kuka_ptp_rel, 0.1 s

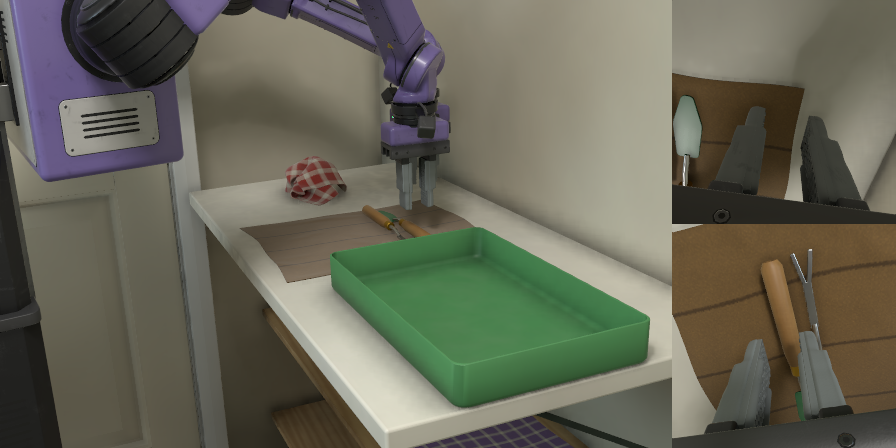R joints 127 -12 17 89 1 -44 -40, 518 -73 62, 0 0 -100, -98 20 0, 25. L joints 101 0 39 51 -24 -73 -43, 623 70 55, 0 0 -100, 99 -13 0, 30. Torso joints 753. Base. Camera -156 -1108 426, 43 85 -31, 88 -47 -5

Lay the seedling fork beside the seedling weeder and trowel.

R: PTP_REL {A1 0.95, A2 0.15, A3 -2.09, A4 1.11, A5 2.59, A6 0.50, A7 5.32}
R: GRIP(24.9)
L: PTP_REL {A1 -0.04, A2 -0.02, A3 0.01, A4 -0.08, A5 0.02, A6 -0.04, A7 -0.02}
